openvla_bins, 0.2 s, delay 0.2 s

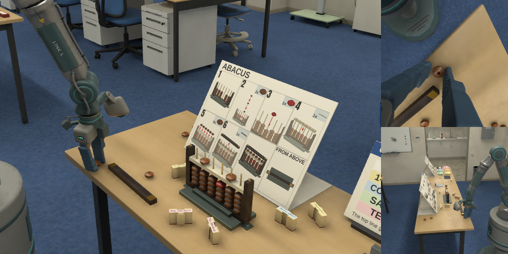R -273 99 1349, 4 82 57, 35 -55 76, 30. Base. Camera 709, 1 -89 -45

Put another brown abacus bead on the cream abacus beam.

128 128 128 128 129 129 40 128 128 128
